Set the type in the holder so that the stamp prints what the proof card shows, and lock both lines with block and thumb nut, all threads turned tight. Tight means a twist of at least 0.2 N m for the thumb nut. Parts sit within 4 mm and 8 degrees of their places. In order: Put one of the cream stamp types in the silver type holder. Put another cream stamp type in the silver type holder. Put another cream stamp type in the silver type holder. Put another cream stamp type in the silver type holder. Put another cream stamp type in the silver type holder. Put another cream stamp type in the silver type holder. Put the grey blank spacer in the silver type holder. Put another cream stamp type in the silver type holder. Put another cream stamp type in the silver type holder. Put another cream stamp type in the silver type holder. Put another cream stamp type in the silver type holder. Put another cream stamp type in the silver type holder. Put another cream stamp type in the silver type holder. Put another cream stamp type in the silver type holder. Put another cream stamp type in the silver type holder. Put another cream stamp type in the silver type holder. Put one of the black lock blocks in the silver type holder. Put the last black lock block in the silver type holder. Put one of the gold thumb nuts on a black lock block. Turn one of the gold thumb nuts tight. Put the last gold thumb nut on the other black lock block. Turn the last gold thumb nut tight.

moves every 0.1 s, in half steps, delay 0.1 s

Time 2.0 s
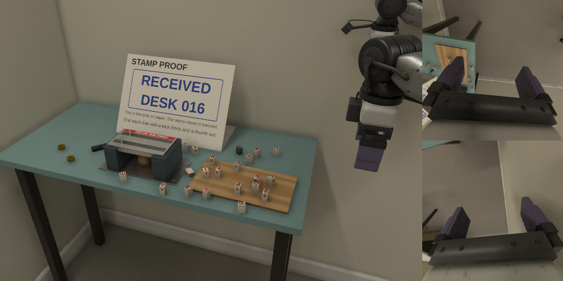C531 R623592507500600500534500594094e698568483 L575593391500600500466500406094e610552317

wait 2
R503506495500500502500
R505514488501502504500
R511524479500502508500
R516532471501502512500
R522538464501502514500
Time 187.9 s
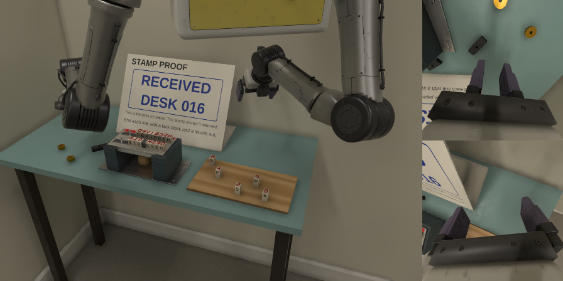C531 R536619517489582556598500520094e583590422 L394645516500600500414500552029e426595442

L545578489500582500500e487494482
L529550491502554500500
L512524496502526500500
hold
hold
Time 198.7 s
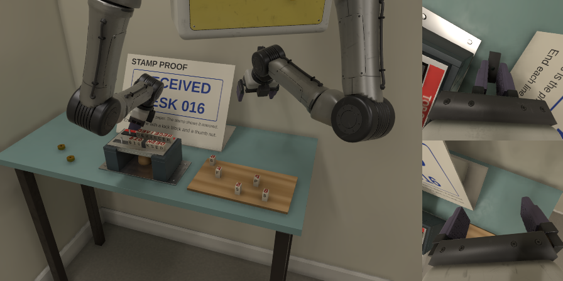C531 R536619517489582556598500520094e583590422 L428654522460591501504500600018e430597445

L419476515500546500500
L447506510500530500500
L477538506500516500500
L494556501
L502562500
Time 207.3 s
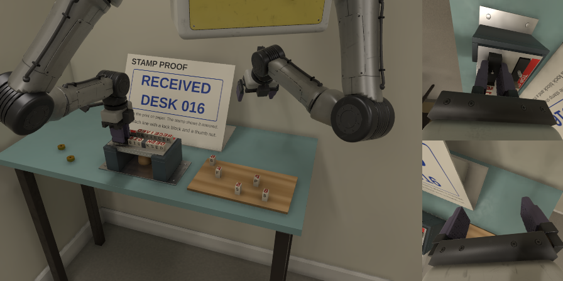C531 R536619517489582556598500520094e583590422 L431643487500600500532500595019e405577412

L500502498
hold
L498500498
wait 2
L500502498
hold
L500504500
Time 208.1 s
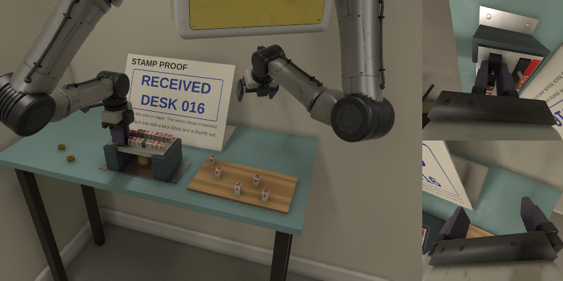C531 R536619517489582556598500520094e583590422 L431643487500600500532500595019e406577412

hold
hold
hold
L500502500
L500506500500500500510
L500506498
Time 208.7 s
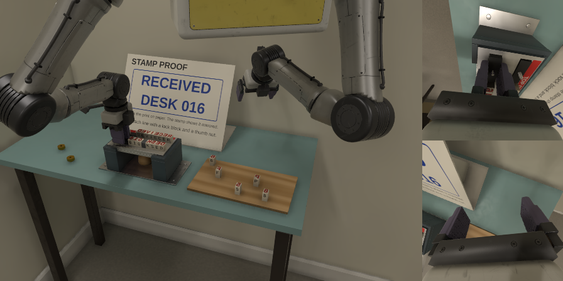C531 R536619517489582556598500520094e583590422 L431644487500600500532500595019e406578412

hold
hold
hold
hold
L500498502
L500486502
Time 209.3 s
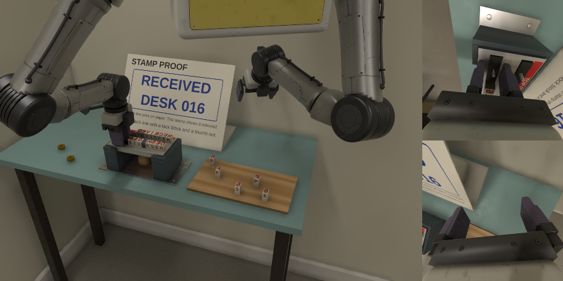C531 R536619517489582556598500520094e583590422 L431645487500600500532500595029e406578412

L498472500500498500500
L486468502500490500500
L470476505500478500507
L435490512500450500500e505502491
L402504519500422500500e517512493
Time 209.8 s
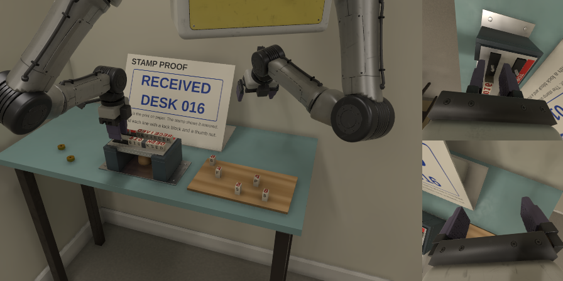C531 R536619517489582556598500520094e583590422 L428639488500600500525500597029e404576411

L376532523500404500500e529526506
L366558525500396500500e536536525
L366584525500394500500e542546546
L376592523500400502500e538548565
L405578517500424502500
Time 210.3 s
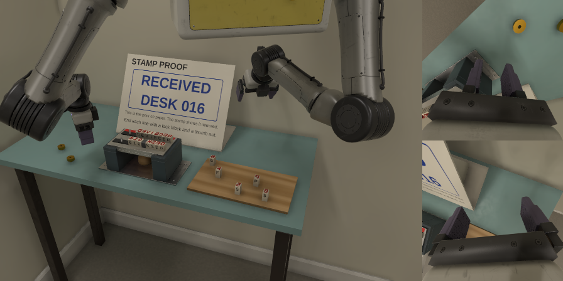C531 R536619517489582556598500520094e583590422 L401647493501600500455500589036e411583415

L437552512500450502500
L468526505500476502500
hold
hold
hold
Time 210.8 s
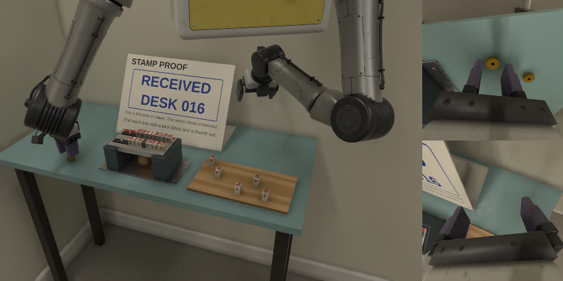C531 R536619517489582556598500520094e583590422 L383661496501600500418500557036e415588425

L500506502
L500512502
L500526502
L500534500
L500528500
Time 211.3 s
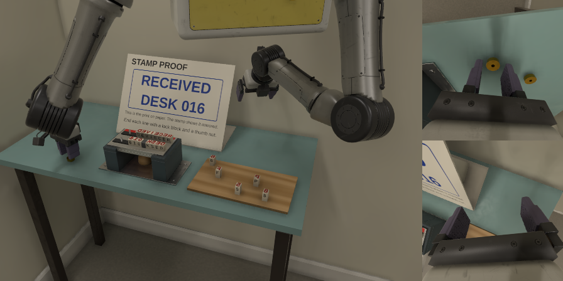C531 R536619517489582556598500520094e583590422 L384664496500600500418500557036e415589426

L500514500500500500478
hold
hold
hold
hold
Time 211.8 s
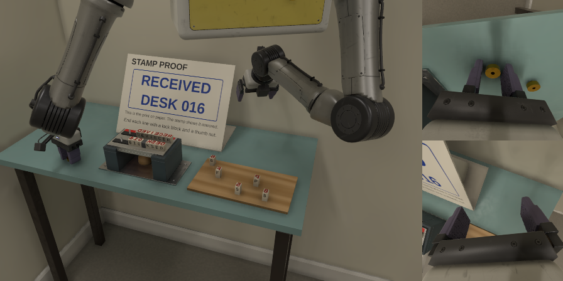C531 R536619517489582556598500520094e583590422 L383668496500600500418500557036e416589428

hold
hold
hold
L502498500500498500500
L512488500500488500500
L531474501500474500500
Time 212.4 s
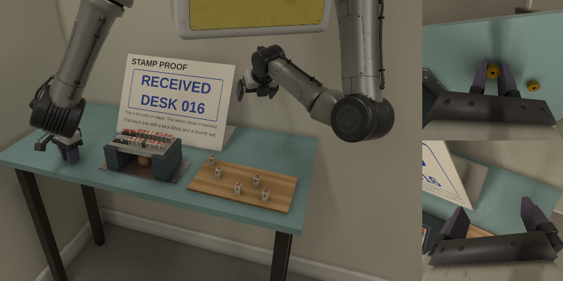C531 R536619517489582556598500520094e583590422 L384667496500600500418500557023e416589428

L561452505500448500500
L586430507500426500500e579528474
L606414506500410500500e606536481
L614408506500400500500e625538495
L617410508498396500500e635534509
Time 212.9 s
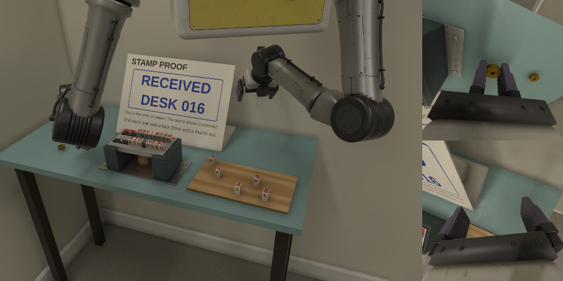C531 R536619517489582556598500520094e583590422 L400653497500600501401500510023e431595422

L617418508498398498500e643526524
L610440507500402498500
L600468507500412500500
L576496504498434500500
L549512504500458500500
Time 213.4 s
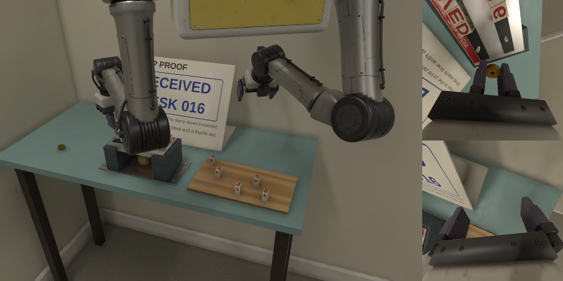C531 R536619517489582556598500520094e583590422 L428636499500600500428500431023e467600427

L522512501500480500500
L506506499
hold
hold
hold
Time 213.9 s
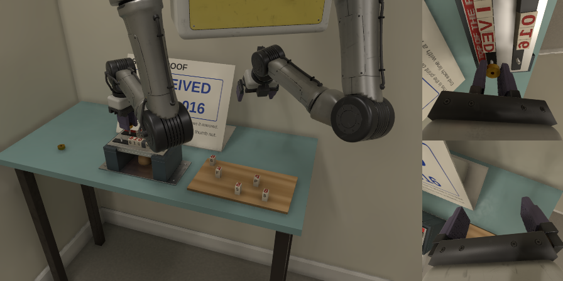C531 R536619517489582556598500520094e583590422 L435638499500600500443500418023e476599429

L500504500
L500508502
L500510502
L500508502
L500508500
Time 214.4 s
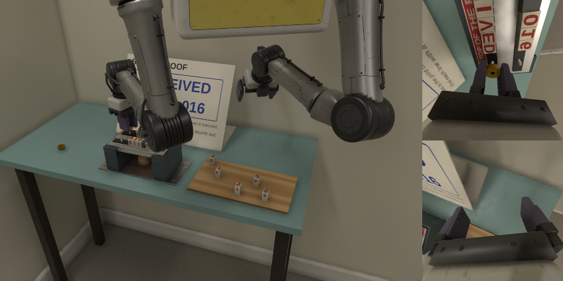C531 R536619517489582556598500520094e583590422 L435639499500600500443500418023e476599429

L500510500
L500510500
L500508500
L500506500
hold
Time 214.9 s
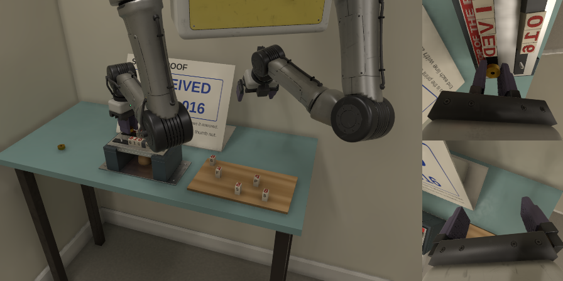C531 R536619517489582556598500520094e583590422 L435641500500600500443500418023e476599429

hold
L502500500500524500500
L502500500500552500500
L500500500500582500500
L500500500500602500500
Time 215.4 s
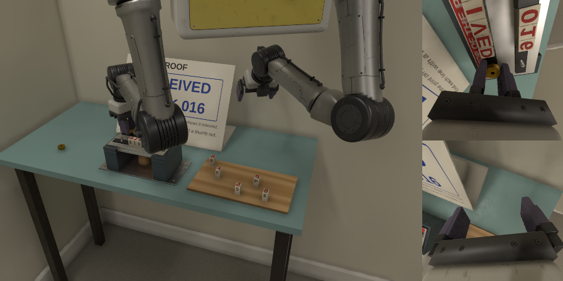C531 R536619517489582556598500520094e583590422 L435642500500600500430500429023e472599427

L500500498500612500500
L500500498500616500500
L500500498500614500500
L498500500500616500500
L498500500500616500500e392472497
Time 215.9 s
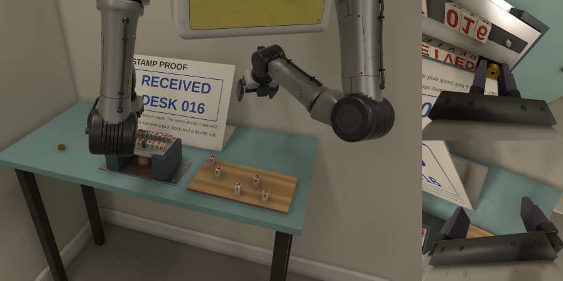C531 R536619517489582556598500520094e583590422 L435642500500600500401500517023e445597418

L498500500500616500500
L498500500500614500500
L498500500500614500500
L498500500500616500500e409460524
L498500500500614500500
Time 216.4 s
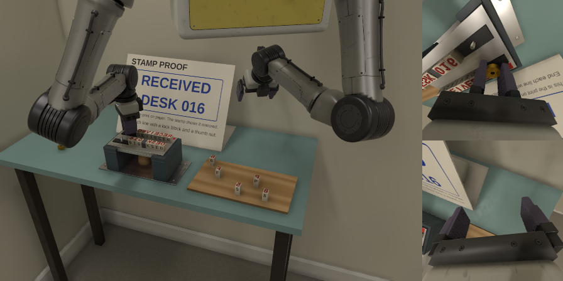C531 R536619517489582556598500520094e583590422 L435642499500600500463500593023e418588420

L498500502500614500500
L498500502500616500500e433458537
L498500502500616500500
L498500502500616500500
L498500502500614500500
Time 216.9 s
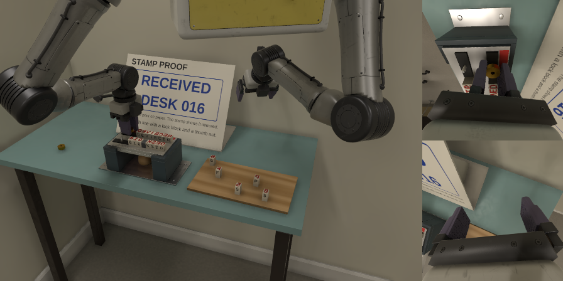C531 R536619517489582556598500520094e583590422 L435642499500600500559500580023e400578428

L499500504500614500500e461468536
L499500504500614500500
L499500504502612500500
L499500504502596500500
L501500504500572500500
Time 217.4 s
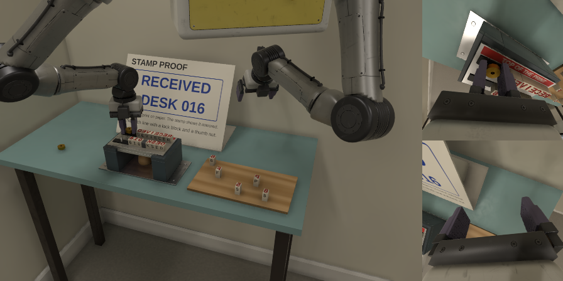C531 R536619517489582556598500520094e583590422 L435642499500600500600500493023e389569437

L501500504500542500500
hold
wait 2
L501500504502500500510
L501500504502500500509
hold
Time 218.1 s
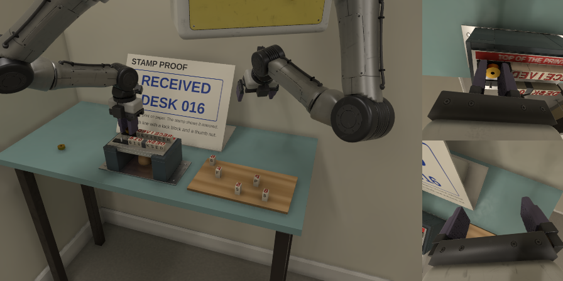C531 R536619517489582556598500520094e583590422 L435642499500600500591500459023e387566440

hold
hold
hold
L500494500
L500480500
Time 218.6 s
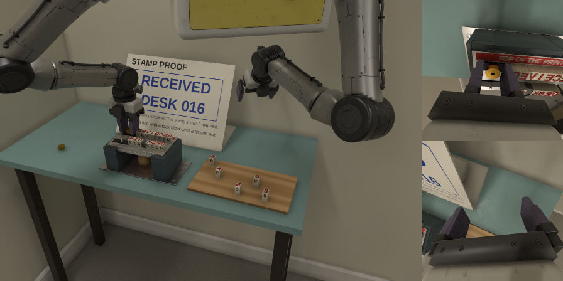C531 R536619517489582556598500520094e583590422 L435642499500600500591500459032e387566440

L500476500500484500500e499498492
L500486500500460500500e508508485
L502498498500428500500e517520479
L500500500500400500500
L500500500500384500500
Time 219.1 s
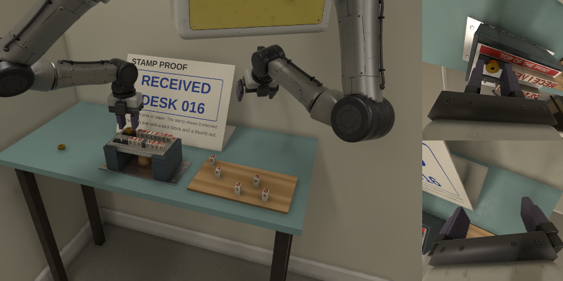C531 R536619517489582556598500520094e583590422 L435639499500600500600500494032e388567438

L500500500500380500500e539536464
L500500500500376500500
L502502500500376500500
L500500500500378500500e559544462
L500500500500376500500
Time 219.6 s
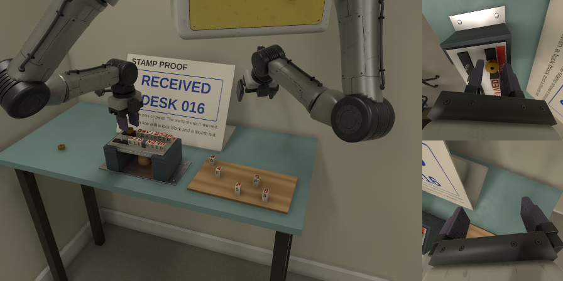C531 R536619517489582556598500520094e583590422 L435639499500600500552500585032e397576429

L500500500500378500500e577548464
L500502500498378502500
L500502500498378500500
L502500500500378500500e602544478
L500500500500378502500
